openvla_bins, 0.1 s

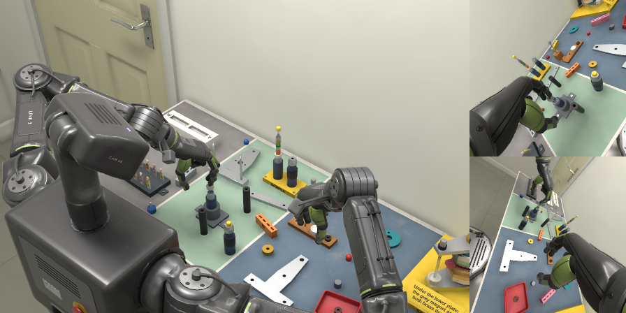R 158 149 1283, 3 78 63, -40 -56 73, 46, tips 15 17 124, 24 77 125, 7 77 126, -10 40 66, -21 39 60. L -89 62 1518, 3 78 62, -92 27 -29, 45, tips 15 -17 124, 24 -76 125, 6 -77 125, -10 -40 66, -21 -40 59. Base. Camera 1926, -3 -78 -62

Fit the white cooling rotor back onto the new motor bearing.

128 128 128 128 128 128 121 128 128 128 128 128 128 128 128 128 128 128 128 128 128 128 129 130 129 128 128 128 120 128 128 128 128 128 128 128 128 128 128 128 128 128 128 128 128 128 128
